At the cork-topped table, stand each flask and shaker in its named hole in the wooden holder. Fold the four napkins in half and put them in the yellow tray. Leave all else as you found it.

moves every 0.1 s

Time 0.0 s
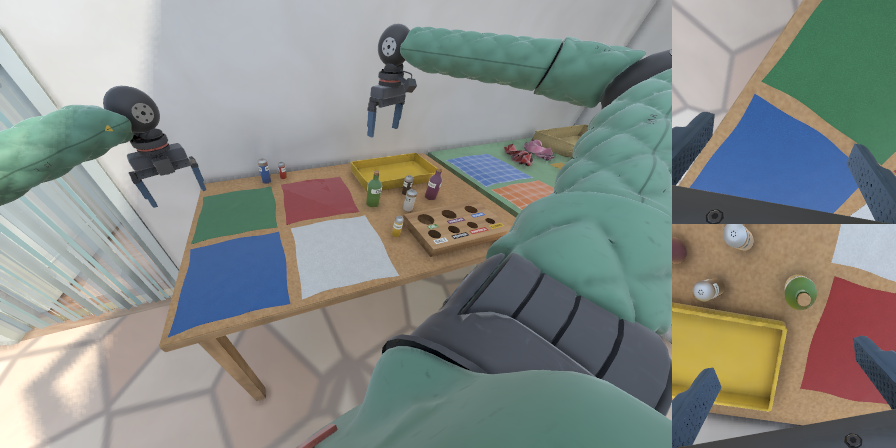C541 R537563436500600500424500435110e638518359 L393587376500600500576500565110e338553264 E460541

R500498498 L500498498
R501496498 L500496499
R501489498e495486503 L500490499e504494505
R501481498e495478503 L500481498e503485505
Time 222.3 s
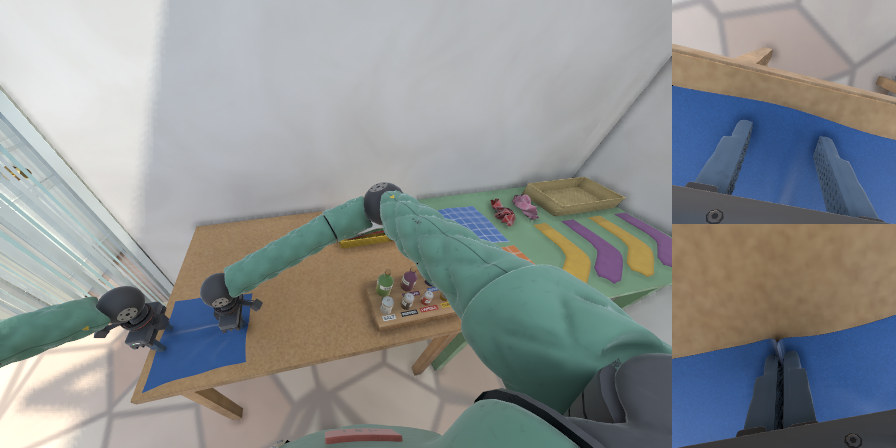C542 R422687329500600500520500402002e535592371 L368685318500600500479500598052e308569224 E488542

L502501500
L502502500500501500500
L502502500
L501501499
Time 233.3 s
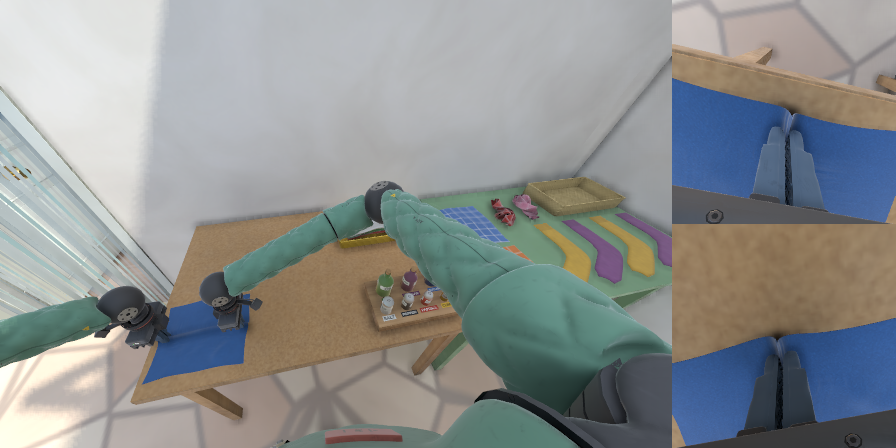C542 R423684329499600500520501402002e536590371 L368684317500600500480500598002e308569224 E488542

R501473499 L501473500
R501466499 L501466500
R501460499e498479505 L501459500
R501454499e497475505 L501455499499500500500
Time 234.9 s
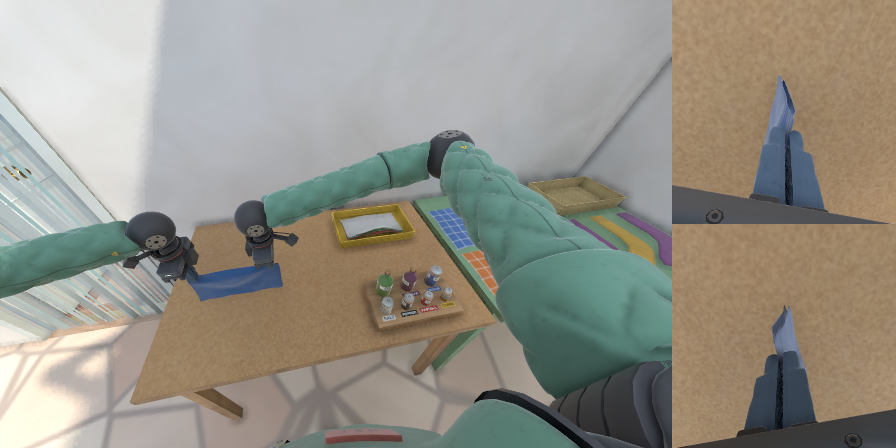C542 R451642358497599510520510403002e573559378 L397642346498599510480490597002e311565252 E488542

R540498538505500500500e542495495 L540499538504500500500
R539498537504500501500e541497493 L539499537505500501500
R539498537504500501500e539497491 L539499536505500501500
R540497537505500501500e537495491 L540497537505500501500e526507550
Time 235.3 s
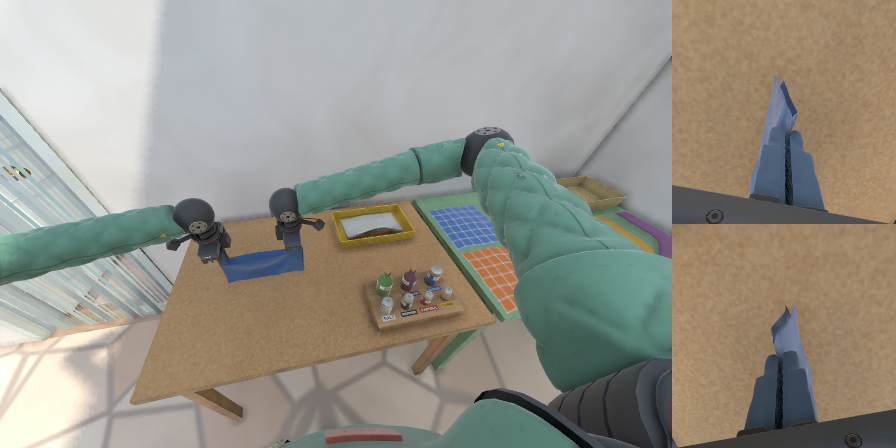C543 R468643374496599516520517404002e592558374 L413644363496599516480484597002e320569274 E488542

R540500536504500500500e536499490 L539500536504500501500
R540499537504500500500e536499489 L540500537504500501500
R539495539505500501500e534496488 L539495538505500501500
R540499536504500501500e533501487 L539499536505500501500
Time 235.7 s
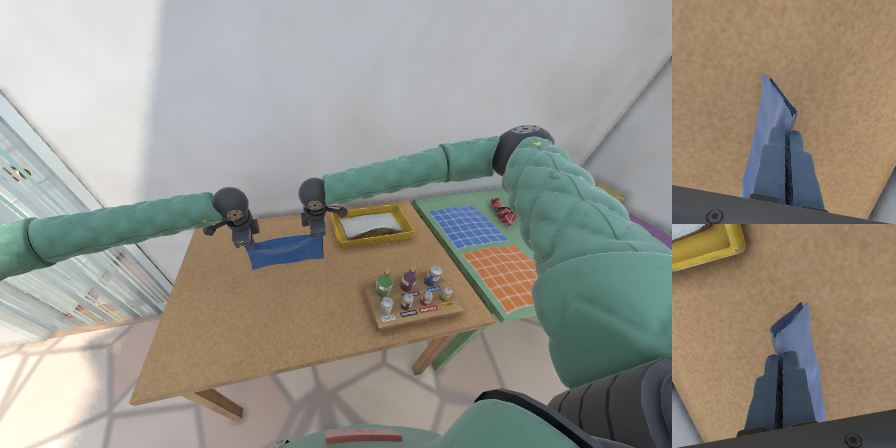C542 R484642391495597522520523405002e608554369 L430643380495598521480478596002e331571294 E488542

R540497537504500501500e530499487 L539498537505500500500
R539498536505500501500 L540499536504500500500
R539498536505500500500 L539499536504500501500
R538497536504500500500 L538497536505500501500
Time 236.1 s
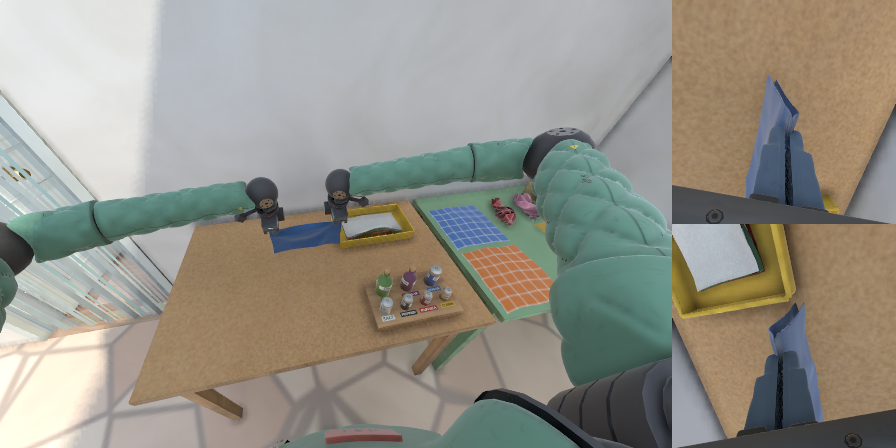C543 R499641405494596528520528406002e623553362 L444642394494596526480473594002e346574311 E488542

R538498537504500501500e519501489 L538498536505500501500
R538498537505500501500e518501489 L538498537505500501500
R538497536505500501500e516501490 L538498536505500501500
R538497536504500500500 L538499536505500500500
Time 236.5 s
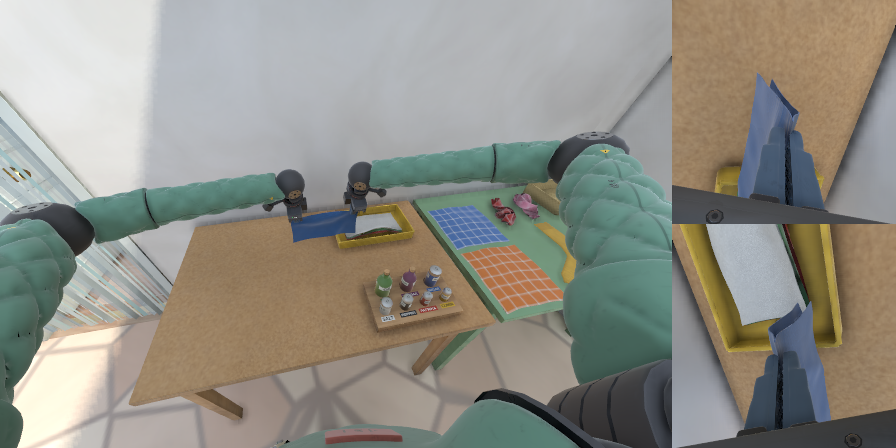C543 R518641424493594534520535408002e633553356 L463642413492594533481466592002e362575325 E488542

R538496537504500500500 L538498537504500500500
R537497537505500501500 L536497537504500501500
R538498537505500501500e508505494 L537498537505500501500
R538497536505500501500e504502497 L537498536505500501500
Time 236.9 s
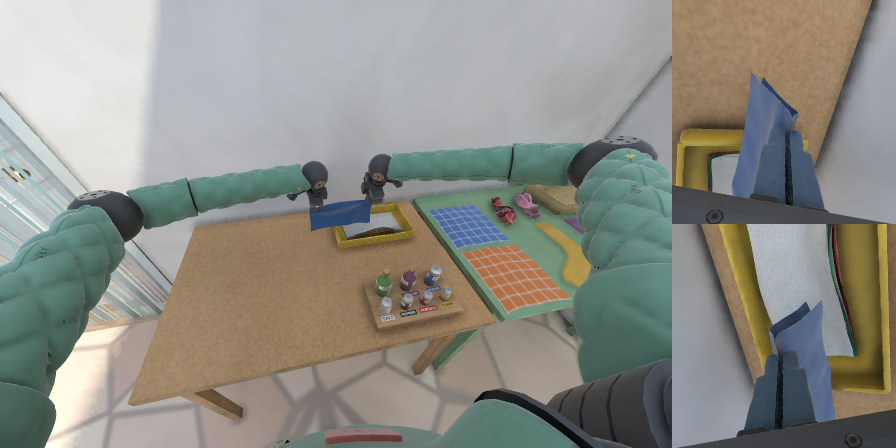C543 R534641441491592539519540410002e639553350 L479642429491592538481461590002e381576336 E488542

R538496537505500500500 L538498536505500501500
R537497535504500500500 L536498535505500501500
R535497533504501501500 L534497534505500500500
R532496531504501501500 L531497532504500500500
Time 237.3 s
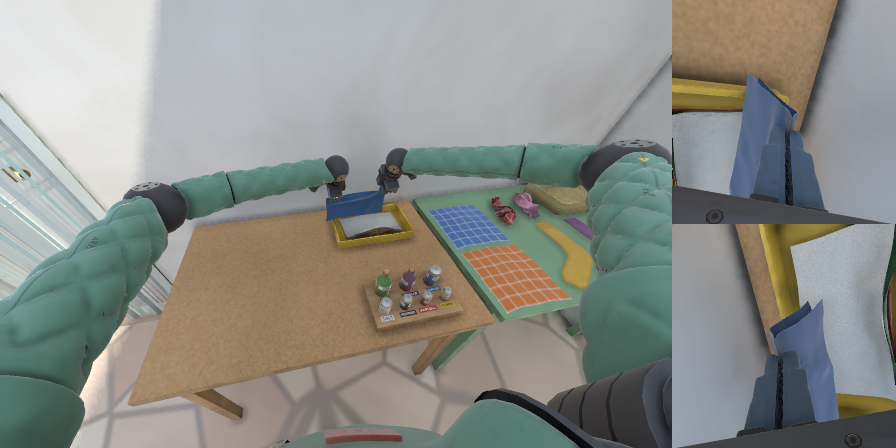C543 R548640455491589544519545413002e643554347 L494642444490590543481456588002e401576344 E488542

R528497527504500500500e495504504 L527497527504500500500
R525497524503500500500e493503506 L524497524504500500500
R519497518503500500500 L517498518503500501500e541503507
R513496513 L513498513502500501500
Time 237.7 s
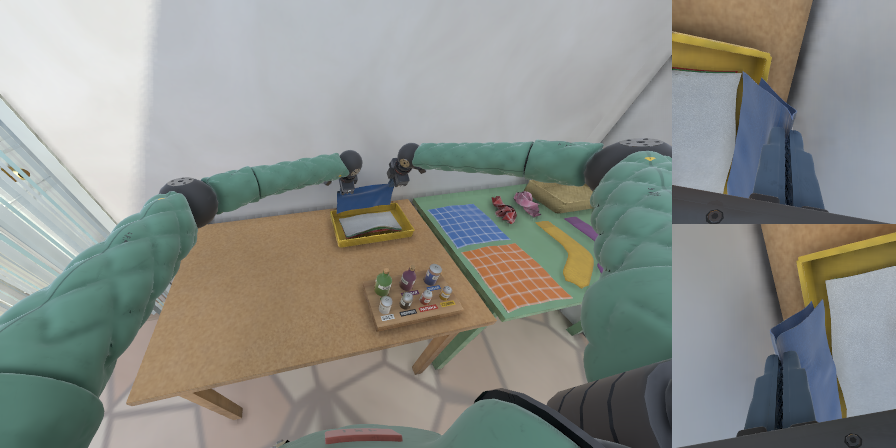C543 R560639467490587548518549415002e644552346 L505641456490588547481452586002e416575347 E488542

R507496506e493506505 L507495507
hold
hold
hold
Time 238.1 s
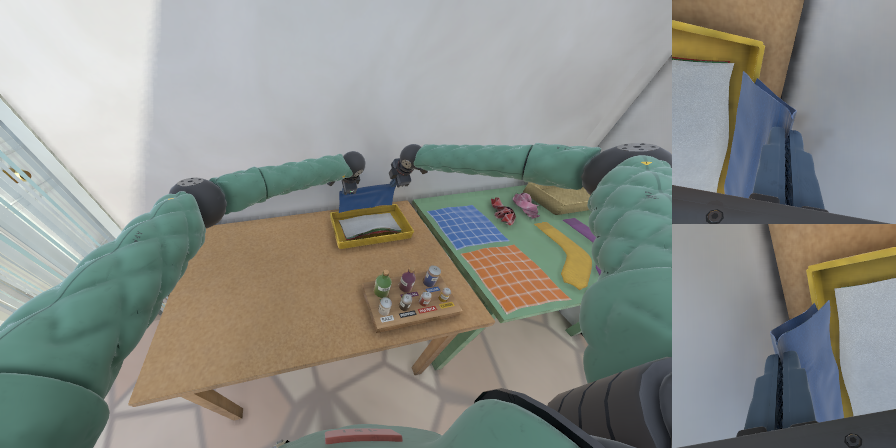C543 R563641470490587549518550415002e644555346 L508643459489587548482451585002e419576348 E488542

hold
hold
R498498498 L499499498
R497498498 L498499497
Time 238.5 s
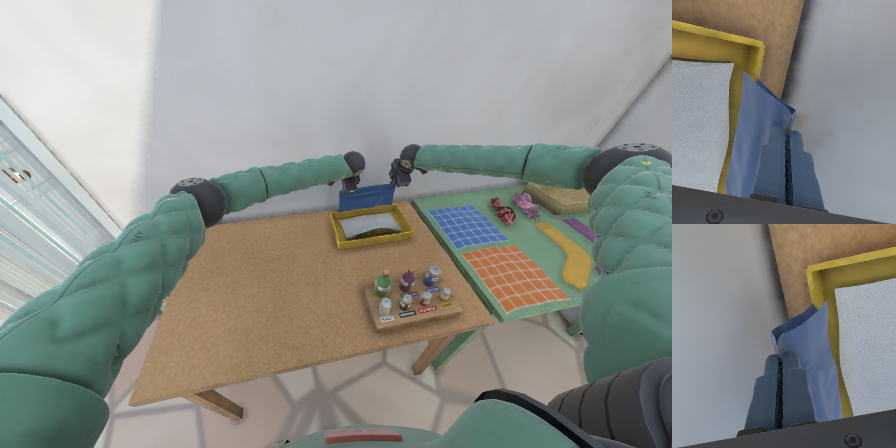C543 R563641470490587549518550415002e644555346 L508643459489587548482451585002e419576348 E488542

hold
L498498498
hold
hold
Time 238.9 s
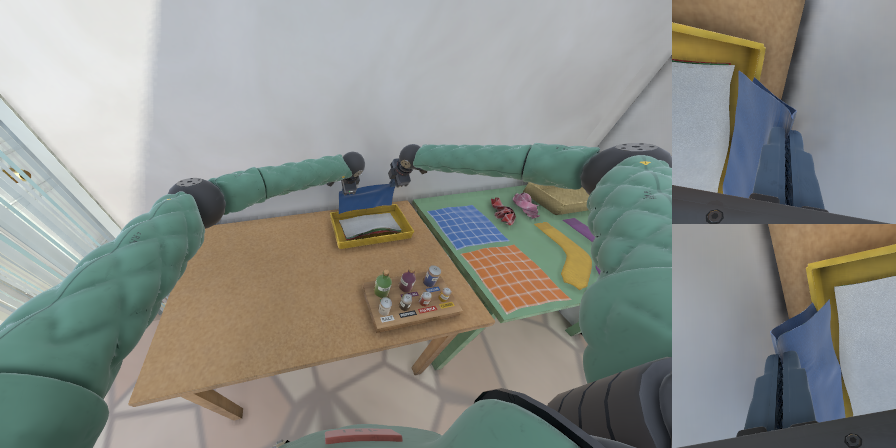C543 R562641470490587549518550415002e644555346 L508643458489587548482451585002e419576348 E488542

R502499501500500501500 L502494501501500500500
R504500504 L504491503
R503499503 L503493502501500499500
hold
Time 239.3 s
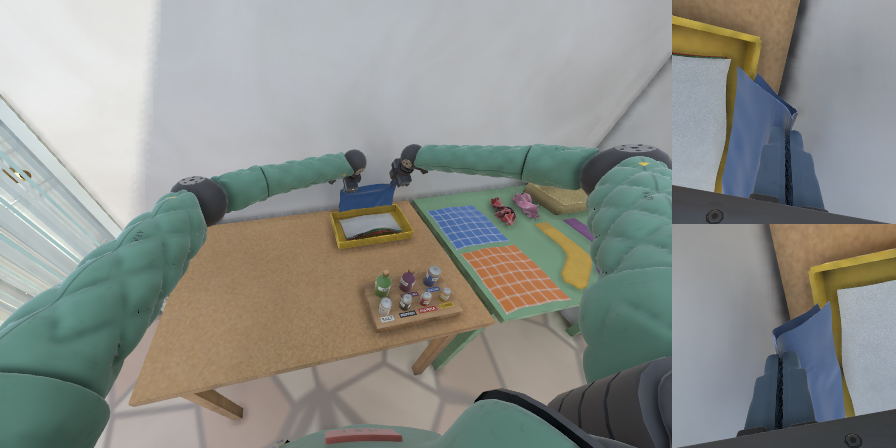C543 R564641471489587549518550415002e643556346 L509641460490587549482450585002e420575348 E488542

hold
L499497498
hold
hold
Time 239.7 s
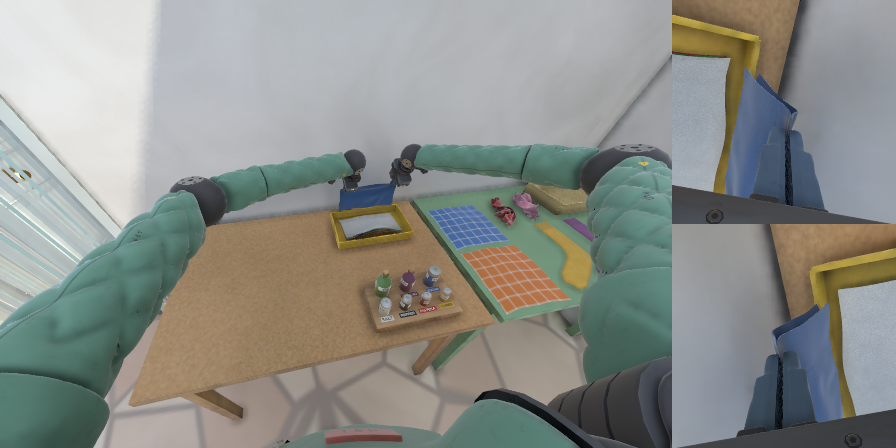C543 R564641471489587549518550415002e643556346 L509641460490587549481450585002e420575348 E488542

hold
L500498498
hold
hold
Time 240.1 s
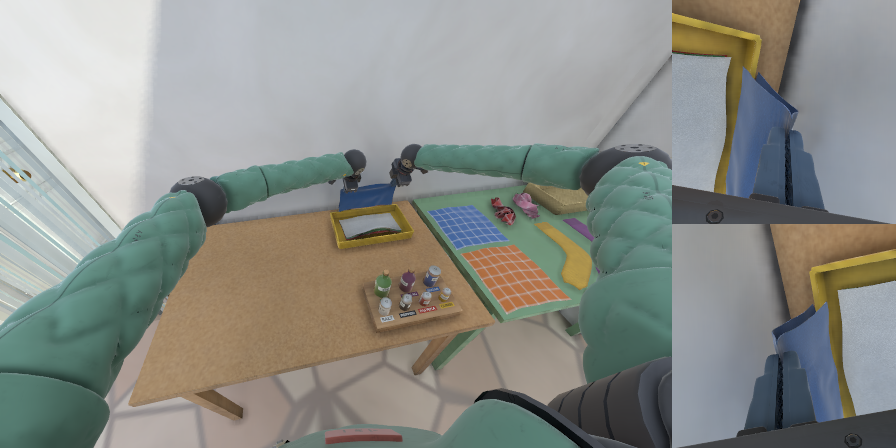C543 R564641471489587549518550415002e643556346 L509641459490587549481450585002e420575348 E488542

hold
hold
hold
hold
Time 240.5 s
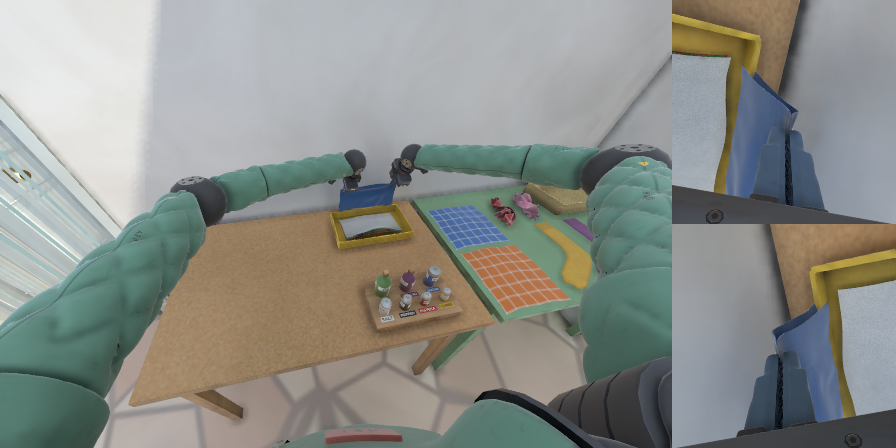C543 R564641471489587549518550415002e643556346 L509641459490587549481450585002e420575348 E488542

hold
hold
hold
hold
R499500498 L499500499
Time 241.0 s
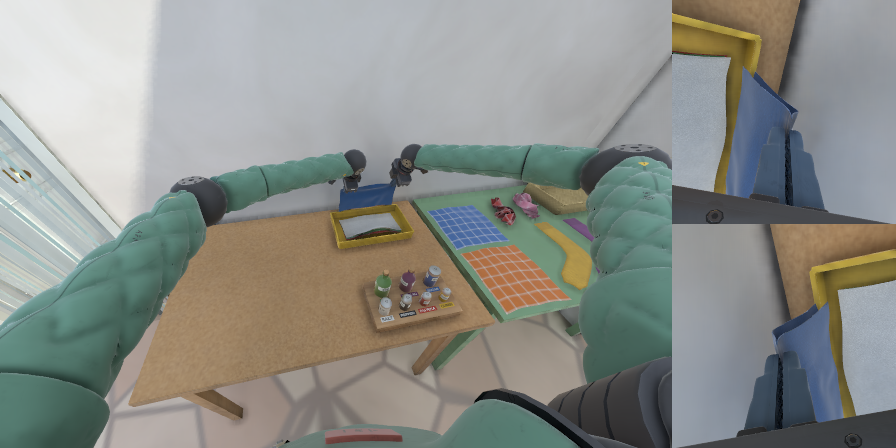C543 R564641471489587549518550415002e643556346 L509641459490587549481450585002e420575348 E488542

R499502498 L499502499
R499505498 L499506498
R500508499 L499509498
R500512499 L499512498500500501500
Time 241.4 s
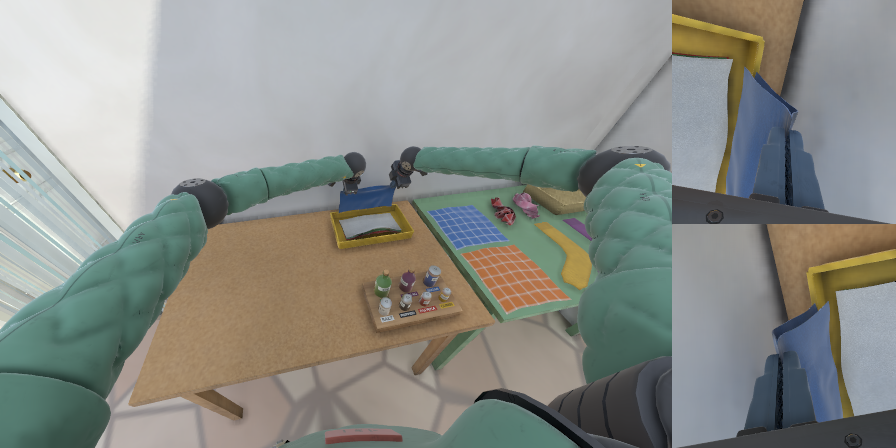C543 R564643471489587549518550415002e643557347 L509643459490587549481450585002e420577348 E488542

R499514498 L499514498
R499515497 L499515498
R499514497501499500500 L499515498
R500514496 L499514497
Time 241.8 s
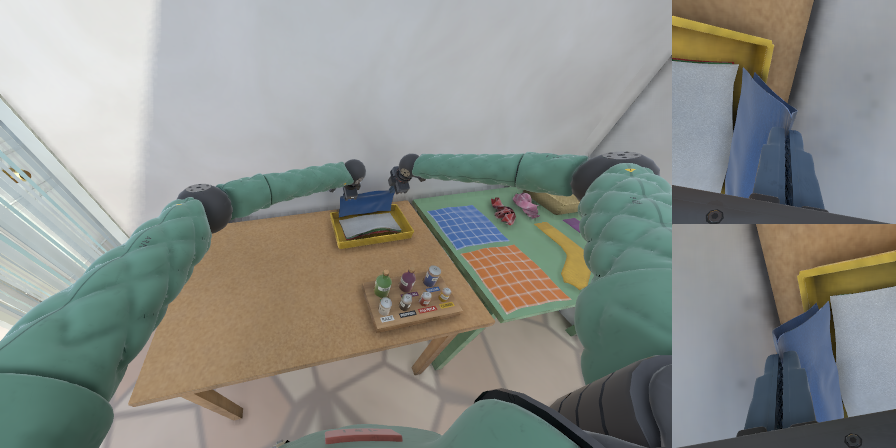C543 R564651471489586549518550415002e642560347 L509651459489587549482450585002e422580347 E488542

R500513495 L500513495
R501510492502500500500e493507506 L501511492502500500500
R501509489503500500500e498507501 L501510489503500500500
R502508487e499509500 L501508487503500501500
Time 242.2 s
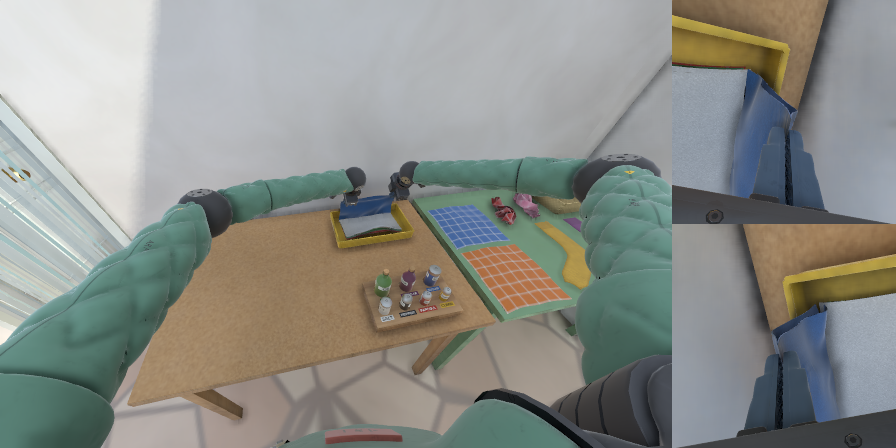C543 R564656468489585551519552417002e643561346 L510656457489586551482448584002e421583346 E488542

R502508487502500501500 L501507487
R501508487503500501500 L502509486502500500500
R502510486 L502509487502500500500
R502509486502500500500 L502509487502500501500
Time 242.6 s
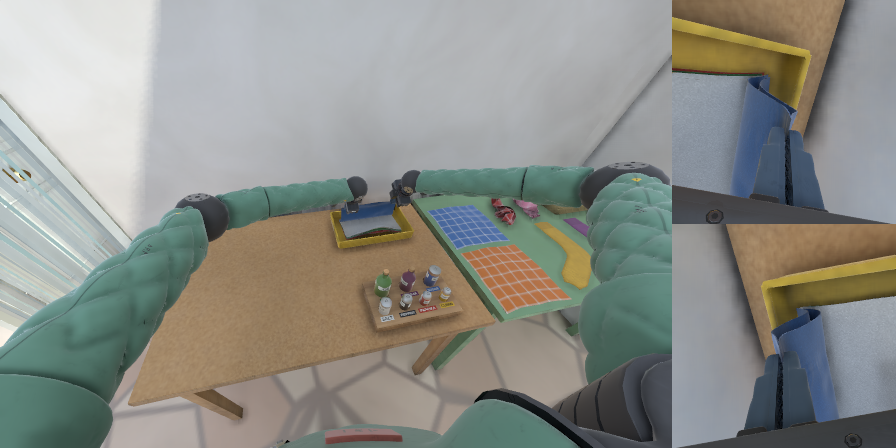C543 R566661463488584553518555418002e647564343 L511661452488584553482445582002e419585346 E488542

R501508487502500500500 L501509487502500501500
R502509487502500500500 L502509486502500500500
R502509487502500500500 L501509487502500500500
R502509488502500500500 L502509487502500500500
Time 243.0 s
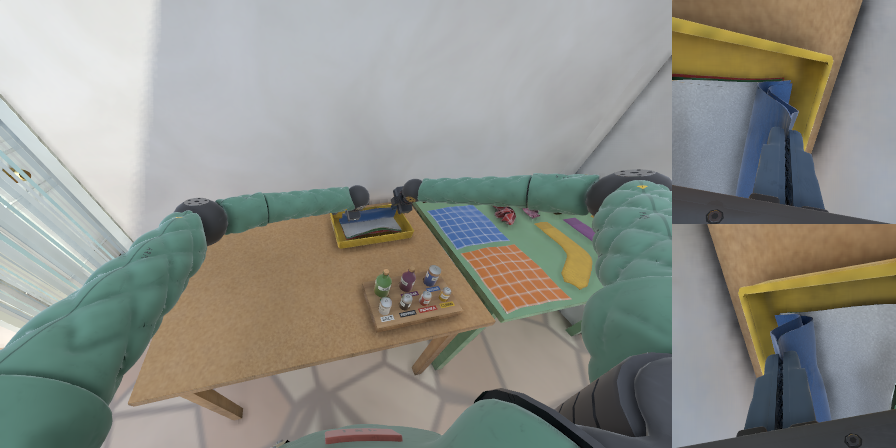C543 R567666458488582556518557420002e650566340 L512666446488582556483443580002e417588345 E488542

R501509488502500501500 L501509488502500500500
R501509487502500501500 L501509488502500501500
R502510487502500500500 L502510487502500501500
R502510488502500500500 L502510488502500500500
